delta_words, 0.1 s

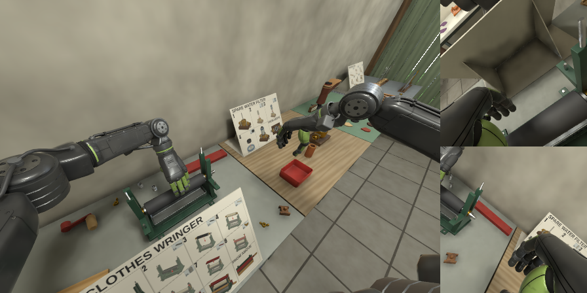R 227 337 395, 0 100 0, -63 0 78, 35, tips 15 22 124, 21 72 125, 4 72 125, -13 73 122, -28 75 109. L -181 492 366, -10 99 13, -59 -17 79, 71, tips 15 -3 124, 21 -90 126, 4 -90 125, -13 -91 122, -28 -91 108. Base. Head -14 40. Camera 672, 0 64 77, 100 0 0

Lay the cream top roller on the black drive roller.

R left 1 up 1 near 1 tipaway 0t500500500i500500500m500500500r500500500l500500500 L left 22 up 19 near 28 ccw 1 open 3t501502500i501498499m500498500r501498500l500498499 B500500500
